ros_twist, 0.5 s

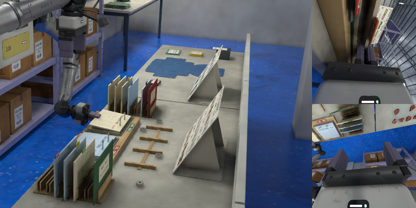R 420 -280 540, 0 0 -100, 0 -100 0, 94. L 276 405 53, 99 0 -10, 10 0 99, 6. Base. Camera 922 -1574 862, -17 93 -33, 98 20 6

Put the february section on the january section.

right_twist: {linear: {x: 0.000, y: 0.000, z: 0.000}, angular: {x: 0.00, y: 0.00, z: 0.00}}
right_gripper: {position: 0.094}
left_twist: {linear: {x: -0.010, y: 0.000, z: 0.001}, angular: {x: 0.00, y: 0.00, z: 0.00}}
left_gripper: {position: 0.021}
cmd_vel: {linear: {x: 0.000, y: 0.000}, angular: {z: 0.000}}
